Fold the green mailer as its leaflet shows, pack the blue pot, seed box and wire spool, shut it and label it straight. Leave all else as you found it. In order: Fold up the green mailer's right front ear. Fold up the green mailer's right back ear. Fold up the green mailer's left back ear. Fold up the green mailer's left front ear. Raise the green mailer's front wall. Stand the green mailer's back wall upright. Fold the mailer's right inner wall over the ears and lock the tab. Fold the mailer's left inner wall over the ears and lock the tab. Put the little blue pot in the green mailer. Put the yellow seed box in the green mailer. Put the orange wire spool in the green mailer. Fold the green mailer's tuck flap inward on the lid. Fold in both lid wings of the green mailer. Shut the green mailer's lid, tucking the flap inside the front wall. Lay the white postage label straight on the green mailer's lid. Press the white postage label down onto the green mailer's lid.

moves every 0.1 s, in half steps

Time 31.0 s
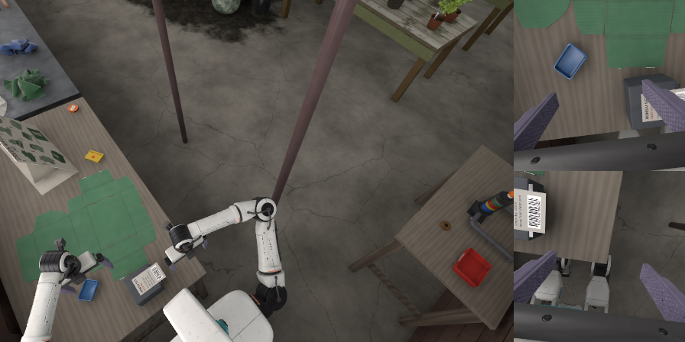C559 R461791325500600500577500564128e528735356 L376787302500600500577500564128e382732229

hold
R500498500 L500498500
R500488500e500488500 L500488500e500488500
R500476500e500476500 L500476500e500476500
R500468500e500466500 L500468500e500466500
R500460500e500462500 L500460500e500462500
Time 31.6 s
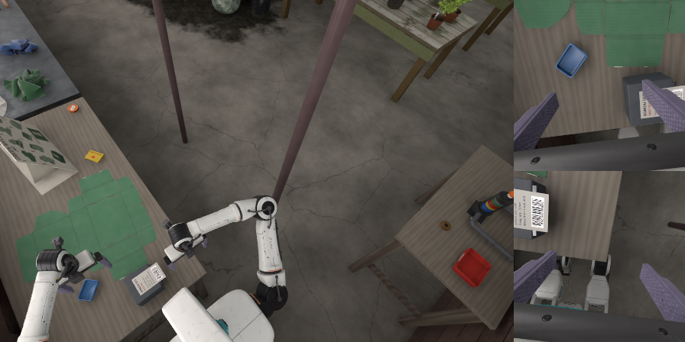C559 R461787325500600500577500564128e528730356 L376783302500600500577500564128e383727229

R500450500e499458498 L500450500e502458501
R500454500e499460498 L500454500e502460501
R500462500e500462500 L500460500e500462500
R500464500e500462500 L500462500e500462500
R500464500e500462500 L500464500e500462500
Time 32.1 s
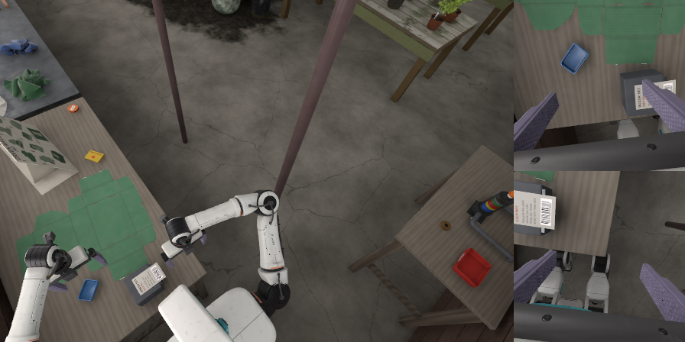C559 R461774325500600500577500564128e528719356 L376770303500600500577500564128e383716229

R500462500e500462500 L500464500e500462500
R500462500e500462500 L500464500e500462500
R500460500e500462500 L500462500e500462500
R500462500e500462500 L500462500e500462500
R500462500e500462500 L500460500e500462500
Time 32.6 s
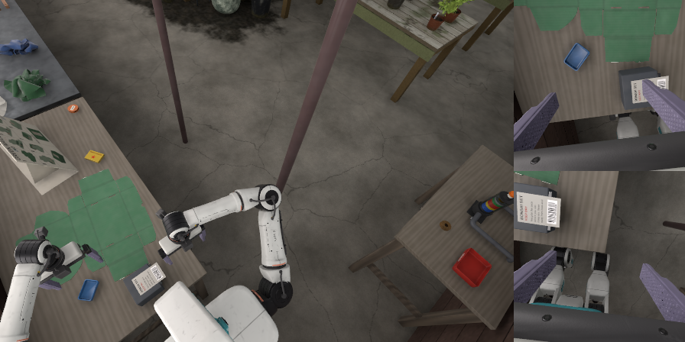C559 R461763325500600500577500564128e528708356 L376759303500600500577500564128e383705229

R500464500e500462500 L500462500e500462500
R500462500e500462500 L500464500e500462500
R500462500e500462500 L500464500e500462500
R500464500e500462500 L500464500e500462500
R500464500e500462500 L500462500e500462500
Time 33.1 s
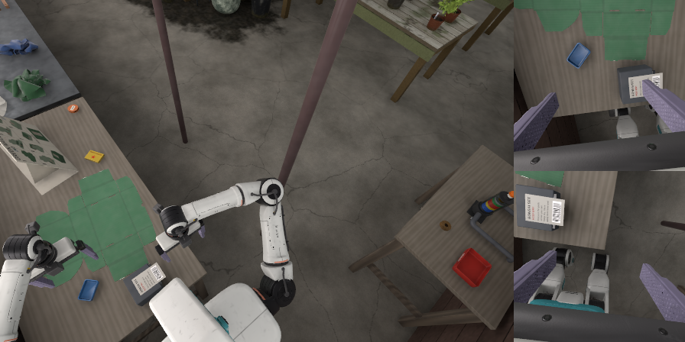C559 R461752325500600500577500564128e528697356 L376748302500600500577500564128e383695229

R500462500e500462500 L500462500e500462500
R500462500e500462500 L500462500e500462500
R500466500e501464502 L500464500e498464499
R500472500e499466502 L500472500e496464499
R500482500e501476502 L500484500e498474499
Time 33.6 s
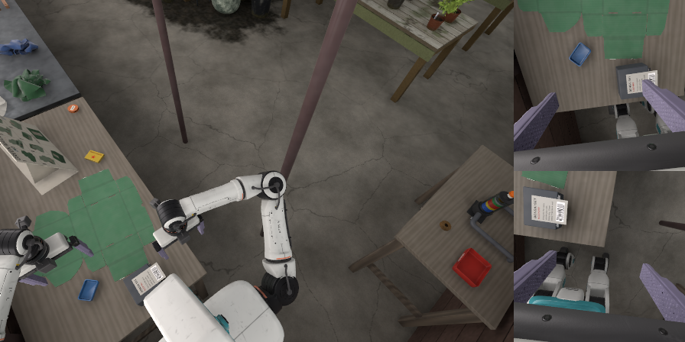C559 R461743325500600500577500564128e528687356 L376739302500600500577500563128e383684229

hold
hold
hold
hold
hold
hold
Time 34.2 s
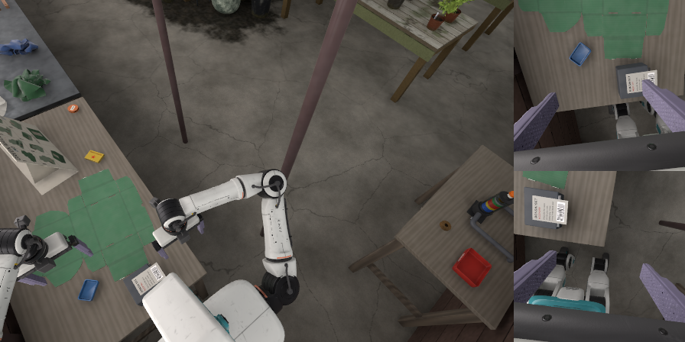C559 R461742325500600500577500564128e528686356 L376738302500600500577500564128e382683229

L503500503
L510506508503498495500
L522512513506496490500
L532516518506492486500
L543518528509490479500
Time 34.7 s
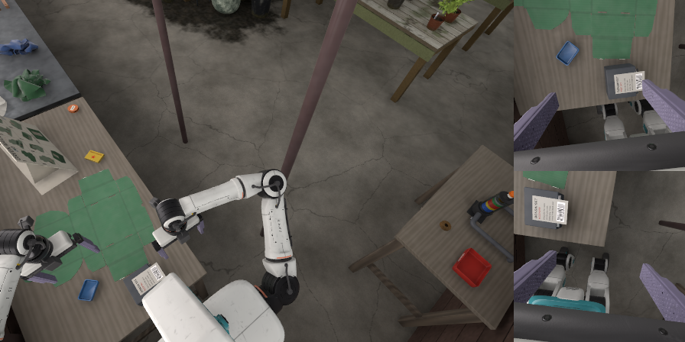C559 R461742325500600500577500564128e528686356 L381741306509600504574491567128e381685229

L557520532510488475500
L566522536510484470500
L575516540511480464500e480540501
L583510539511476456500e477548500
L588502542509472450500e479550499
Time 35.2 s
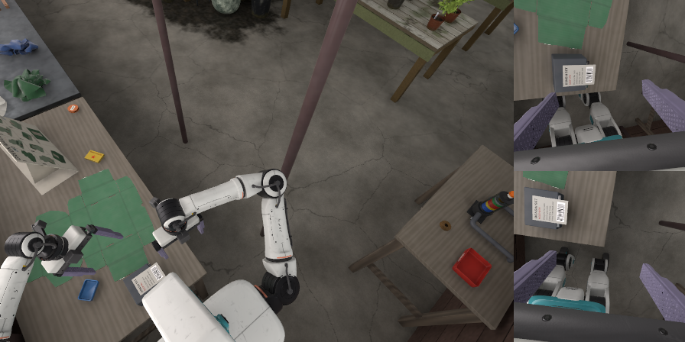C559 R461742325500600500577500564128e528686356 L402745316540590518552462577128e377694230

L593490543506470445500e481552497
L592474541502466437500e482552495
L587460538497462430500e481560493
L577446537492460425500e482566486
L562430537486460419500e485568483
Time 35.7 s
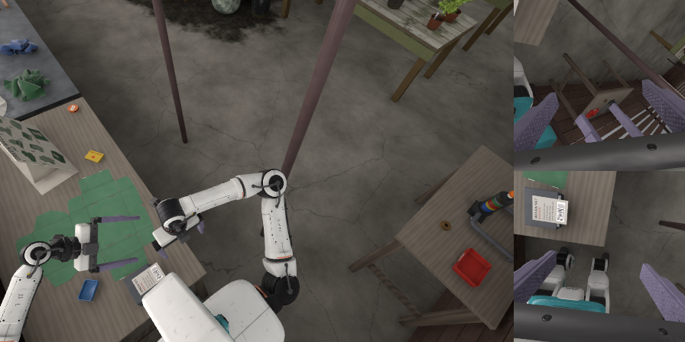C559 R461742325500600500577500564128e528686356 L425735327577552537491451587128e372709228

L542418534480458412500e487568483
L519410530473460408500e490572478
L491406527467462401500e493570469
L463410525461466397500e497574468
L437416521458470393500e501568465
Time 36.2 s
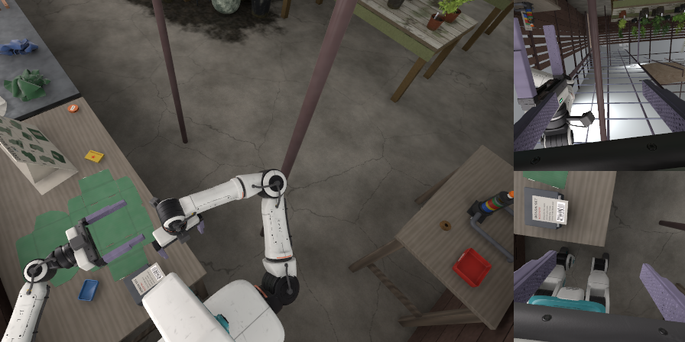C559 R461742325500600500577500564128e528686356 L424710335579492561440516579128e370728221

L411430516455474388500e504566455
L392442515452478385500e507558457
L399448524452484385500
L418454533451490389500
L436470538450496393500
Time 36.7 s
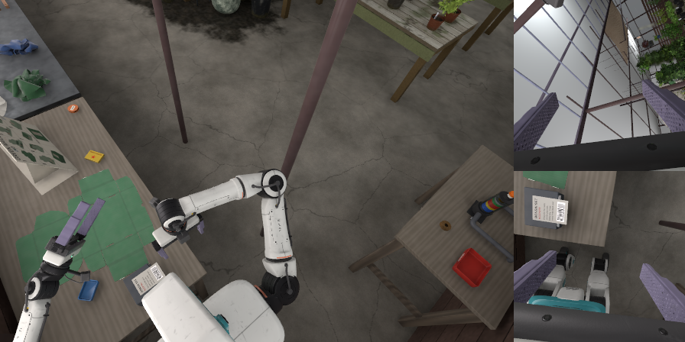C559 R461742325500600500577500564128e528686356 L399696342538463584494590543128e371739212

L445490536450498393500
L455512533448498394500
L465528530450496400500
L476538527453494411500e497482513
L490546524454490421500e496474516
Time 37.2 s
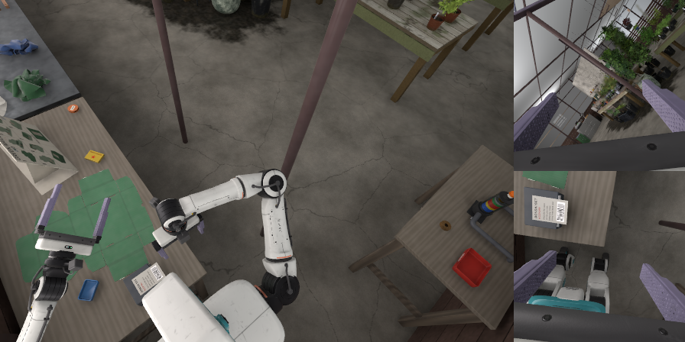C559 R461742325500600500577500564128e528686356 L389702351508486599574567503128e370735213

L500554515453486428500e497472518
L507562502452484432500e497468519
L514568490453482436500e499468519
L518572476453480442500e498470517
L522572465453478449500e498466515
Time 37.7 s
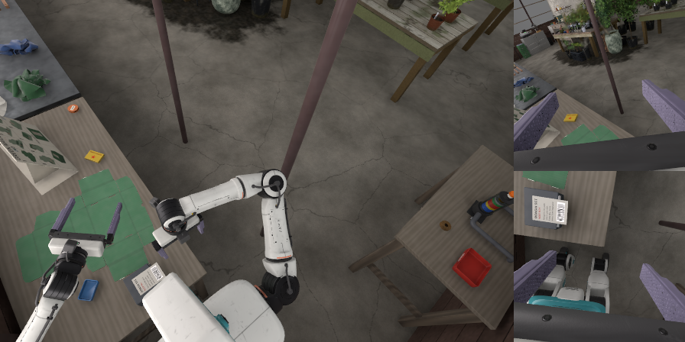C559 R461742325500600500577500564128e528686356 L393720348496530595599511501128e369727218

L523574454454476453500e500470515
L524566444456472460500e502470514
Re500496500 L522564436456472467500e502472514
L518560431457472472500e504470514
L515552427459472478500
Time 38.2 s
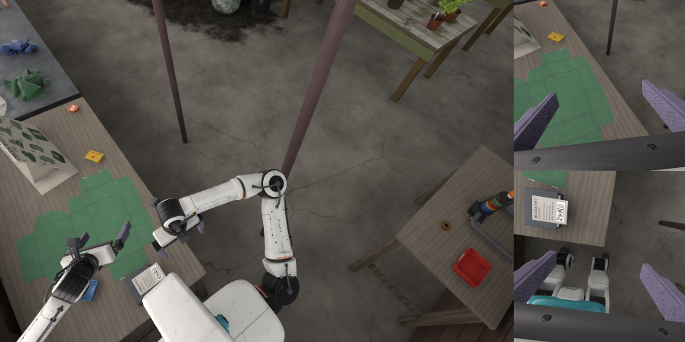C559 R461742325500600500577500564128e528686356 L399737331489568573594483529128e370719221

L512540424462472483500
L510534425465472487500
L507528426468474490500
L502522431472476495500
L501516435475478499500
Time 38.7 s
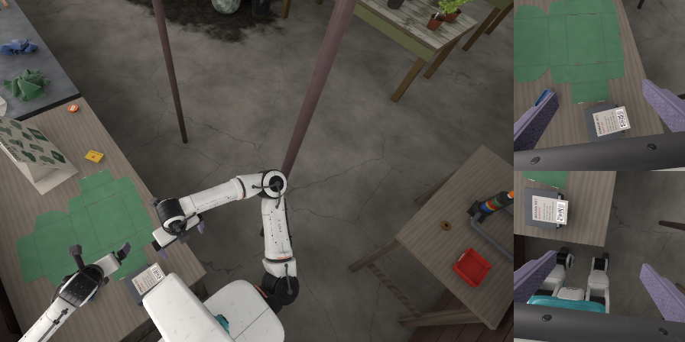C559 R461742325500600500577500564128e528686356 L401745311481587546582488556128e371714223

L501510442477480500500
L498508449482482501500
L497504457484484500500
L497502466488488501500
L497502474490492503500
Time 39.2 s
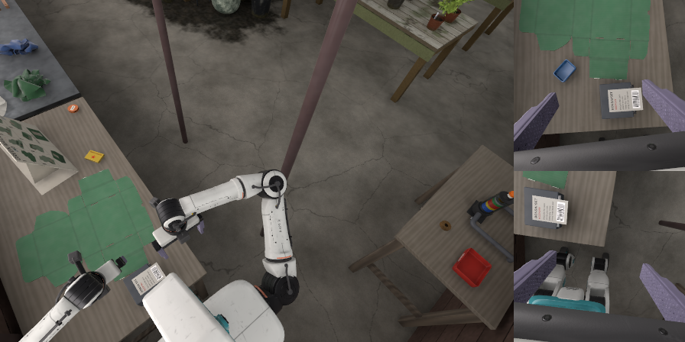C559 R461742325500600500577500564128e528686356 L400747298475592529572498569128e371710224

L497500482494494502500
L500500492
hold
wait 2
B500500498
B500500494
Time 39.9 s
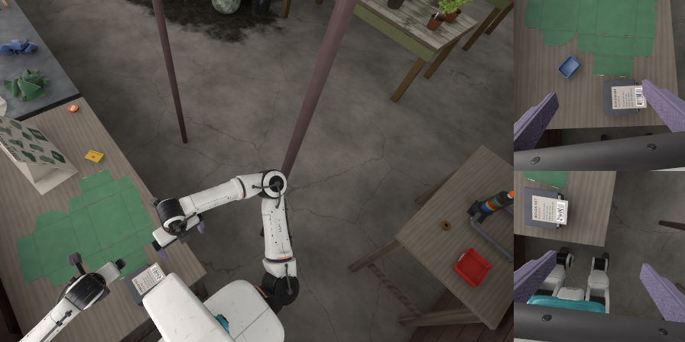C559 R461742325500600500577500564128e529686356 L400747297474593527571500570128e371709225

B500500489
L501500502498500501500 B500500483
B500500478
B500500473
B500500468
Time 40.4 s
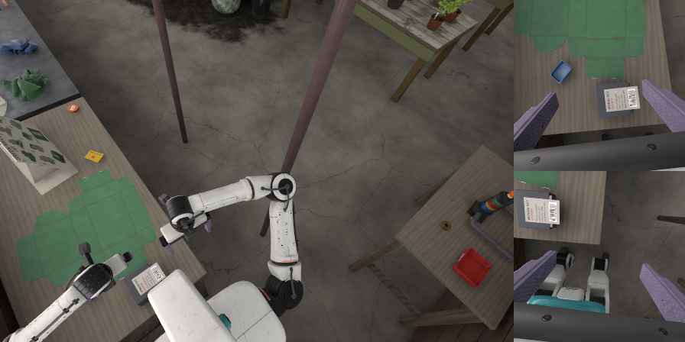C559 R467742328500600500582500558128e537686353 L404747304476593528576500565128e371709235

B500500464
B500500459
B500500455
R502500499 B500500450
B500500446
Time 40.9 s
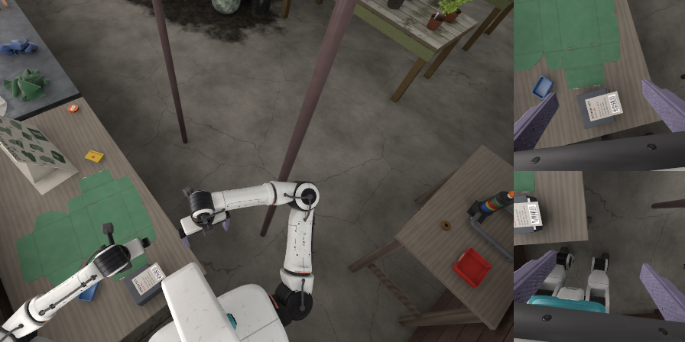C559 R482742332500600500590500544128e555686346 L416747319481593532586500551128e372709256

L502500501 B501500443
B501500439
R501500502 B500500435
B500500432
B500500429
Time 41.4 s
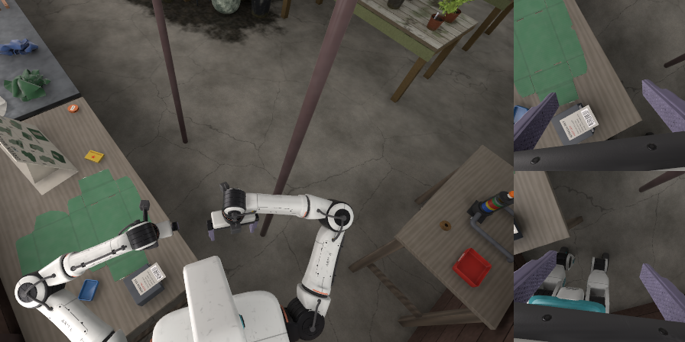C559 R504742334500600500598500521128e579686330 L438747338489593536596500529128e379709287

B500500426
B500500424
B500500422
B500500420
B500500419
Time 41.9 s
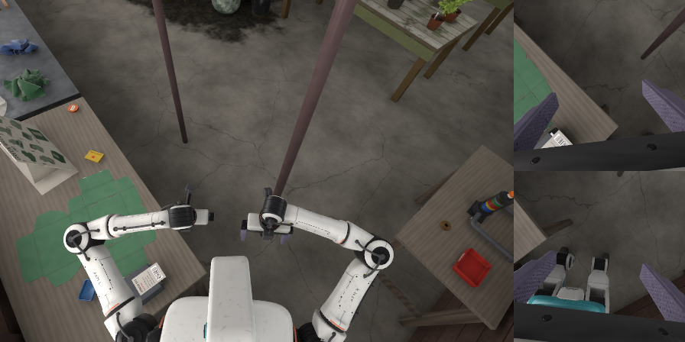C559 R532742329500600500600500491128e602686303 L469747352500593537600500500128e398709321

B501500418
B501500417
B500500416
B500500415
B500500415
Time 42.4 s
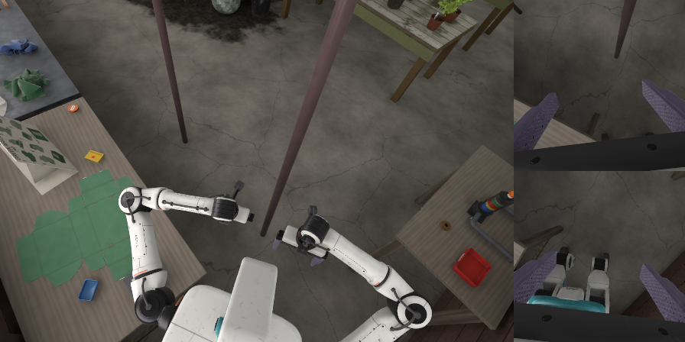C559 R558742315500600500591500460128e616686268 L506747357512593535595500468128e429709350

B500500416
B500500417
R499500498 B500500418
B501500419
B501500421
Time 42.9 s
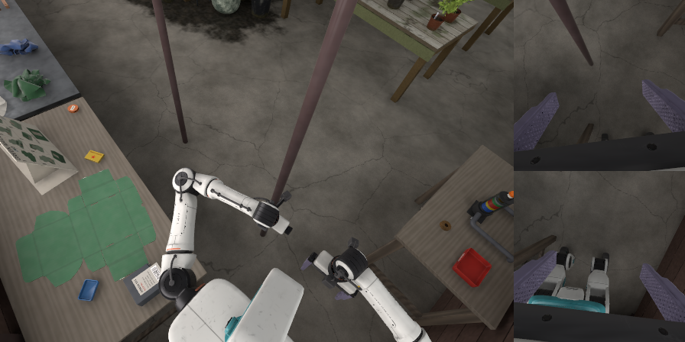C559 R579742293500600500574500433128e619686230 L543747349522593530580500439128e468709367

B500500423
B500500425
B500500427
B500500430
B500500434
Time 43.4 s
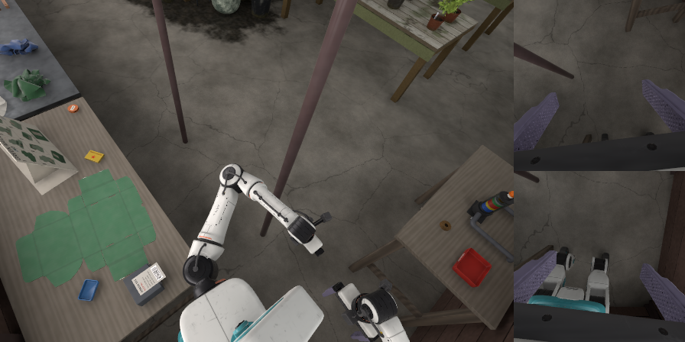C559 R590742269500600500552500414128e611686197 L572747333530593522559500419128e505709372

B500500437
B500500440
B500500444
R501500502 B501500448
B501500452
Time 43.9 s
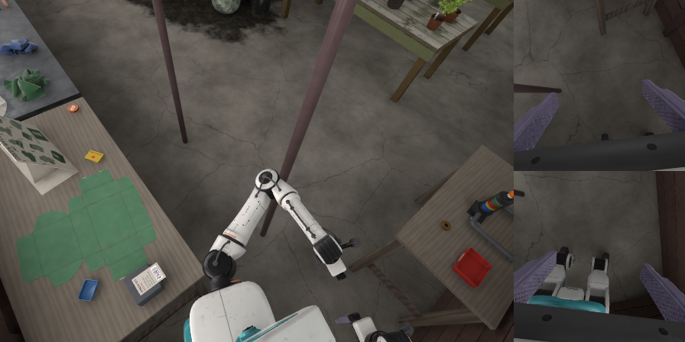C559 R594742248500600500531500405128e598686174 L591747315534593515539500408128e534709368

B500500456
B500500460
L498498501 B500500465
B500500470
B500500476
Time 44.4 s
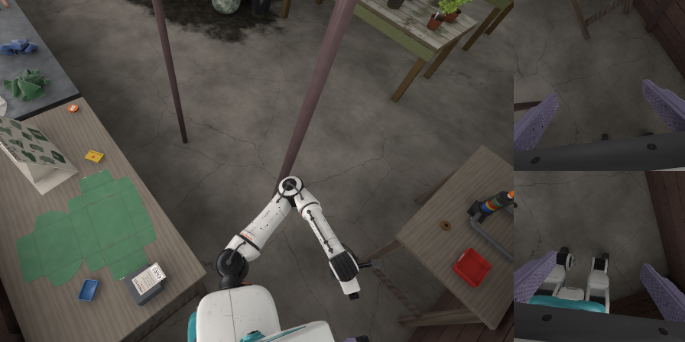C559 R594742234500600500517500401128e587686160 L601747301536593510525500403128e553709361

B500500481
B500500485
R501500502 L499500502 B500500490
B500500495
hold
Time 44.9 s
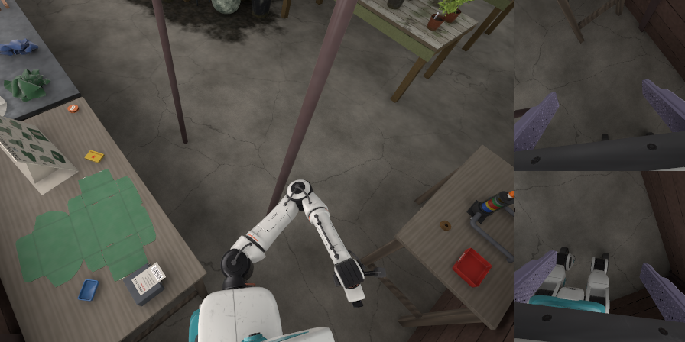C559 R594742230500600500512500401128e583686156 L603747296537593508520500402128e558709359

hold
R517504472500498494479 L514500467500506500491e514480482
R536508442503496487460 L528500434500512500478e528460459
R547510421503496482460 L536500413500514500500e542468443
R553510415504496478460 L540500404500516500472e551482430
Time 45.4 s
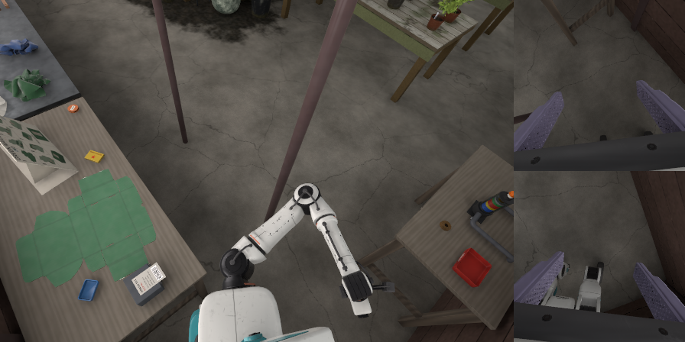C559 R599743222507600501514501401107e580690146 L607747287537593506515500401111e564703351

R555510414504496476460 L544500403500518500500e552488424
R555508412502496479460 L543500401499518498487
R555508412502494479464 L541500402498518499500
R555510414502494479462 L542500403498518499491
R549508422502496479500 L538500413499516498500
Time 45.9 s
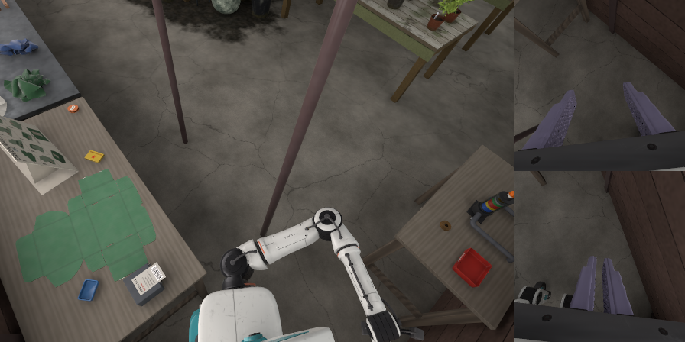C559 R616746195529595506519501402000e567701124 L620747257537593499497500400072e577702329

R539506438502498483500 L530500428499512498500
R522502465499498490500 L516500460
R508500490 L507500488
L502500501
hold
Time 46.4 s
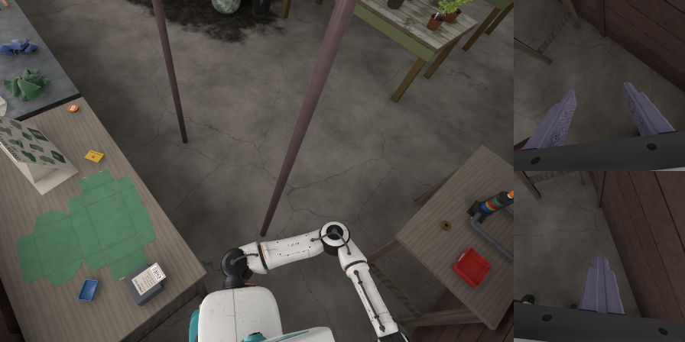C559 R621747186537593508521500402000e561706119 L624747247537593497491500400072e579702320

L500500500500502500500
B505500506
B514500517
B525501529
R505502505 L505502505 B534501539
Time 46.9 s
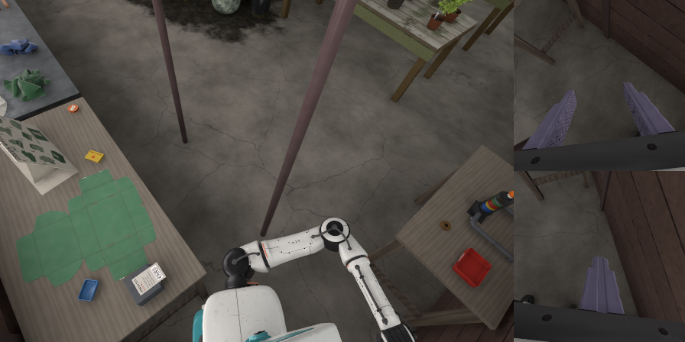C559 R626746191537593509524500403000e572706123 L627747252538593498494500400072e581702324

B542502549
B549502558
B555503565
R503502503 L501502502 B559504571
B562505574
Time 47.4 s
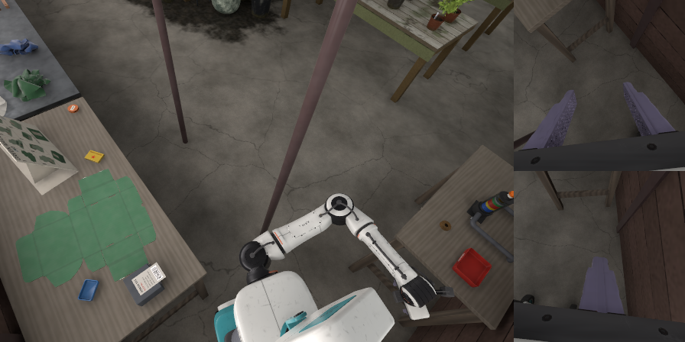C559 R665747230533593517547500412000e625706149 L650747289537593507518500402072e587702347

B564505575
L499500502500498500500 B563504575
B561504573
L500500500500500500500 B557504568
B552503562
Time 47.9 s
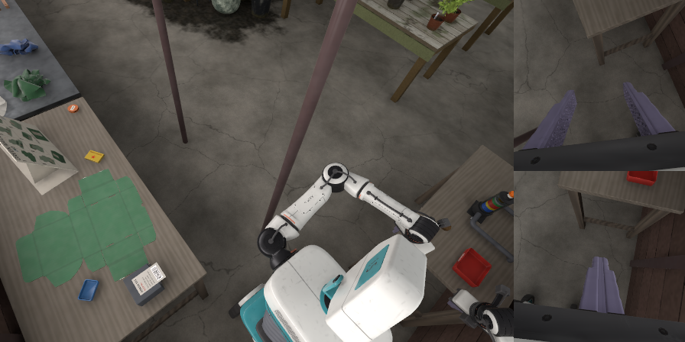C559 R694747285527593526570500428000e680706196 L664747338533593517546500411072e587702376

B546502555
B539502546
R499498496 L499498496 B530502536
B520501525
B510500513
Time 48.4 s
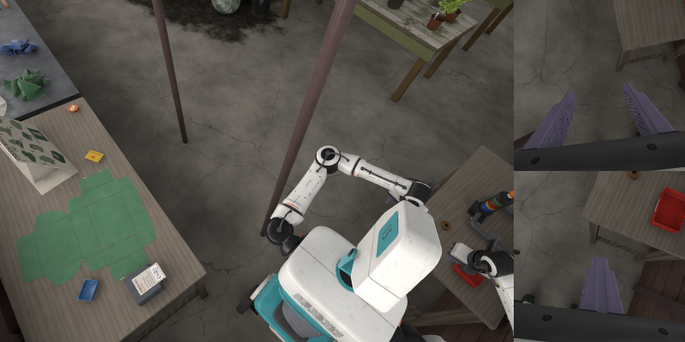C559 R704747319523593529580500440000e704706230 L666747367530593522559500419072e584702392

R500498494 B505499504
L501498496 B507500501
B515500504
B525500507
B534500510
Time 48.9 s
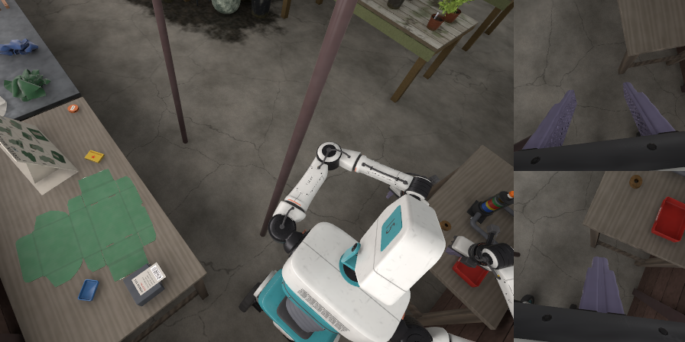C559 R708746327522593531582500442000e709706237 L668747374530593523561500421072e587702397

B542500511
B548501513
R501502502 B553501515
B558501517
B562501518
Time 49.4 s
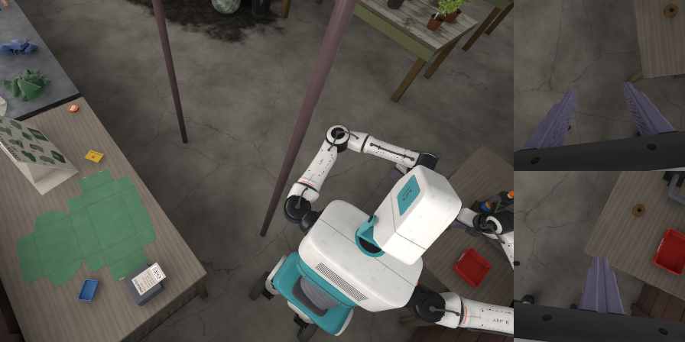C559 R721747352521593531584500446000e729706265 L679747396528593524565500424072e598702418

B565501518
B567501519
B569501520
L498500501 B569501520
B567501519
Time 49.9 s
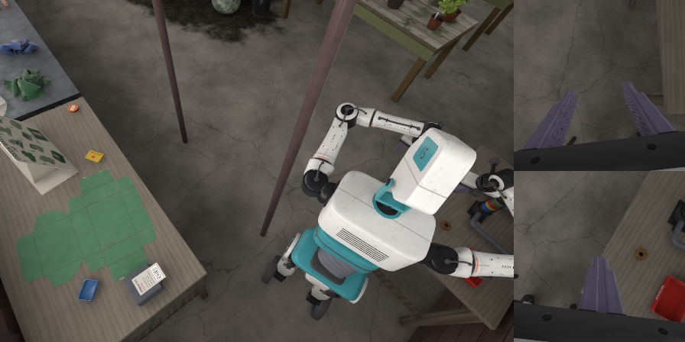C559 R741747395518593533588500453000e754706305 L696747436526593526571500429072e611702448

L500500500 B565501518
B562501517
B557501516
B552501515
B546501513
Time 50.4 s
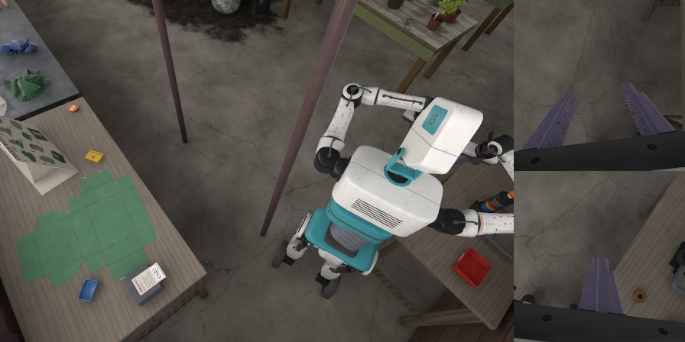C559 R754747431516593534591500459000e773706343 L707747470524593528575500434072e621702476

B539501511
B532500509
B525500507
B516500505
B507500502
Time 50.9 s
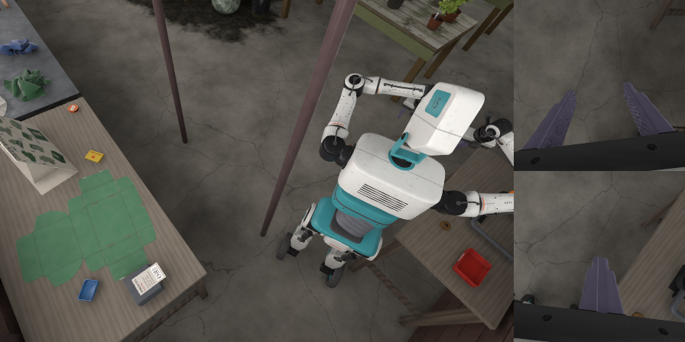C559 R760747449515593534592500462000e781706362 L711747486524593529577500436072e626702490

hold
hold
hold
hold
hold
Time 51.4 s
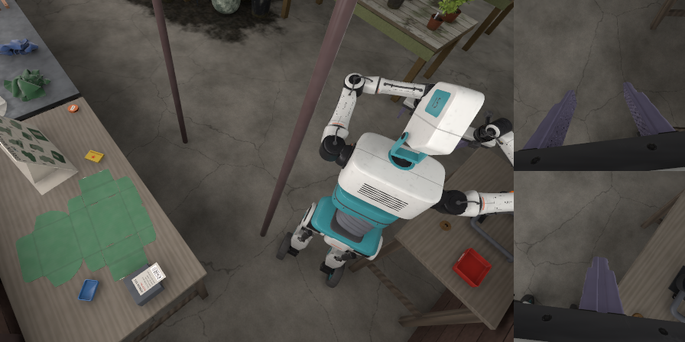C559 R760747450515593535592500462000e781706362 L711747486524593529577500436072e626702490

hold
B500500502
B501500511
B502500522
B502500524
B502500514
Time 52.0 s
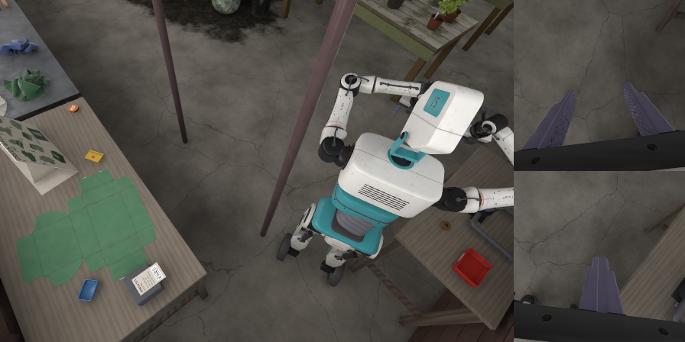C559 R756747456513593535594500467000e783706369 L706747490522593530580500441072e621702489

B502500505
B503500504
B505500508
B509500513
B512500517
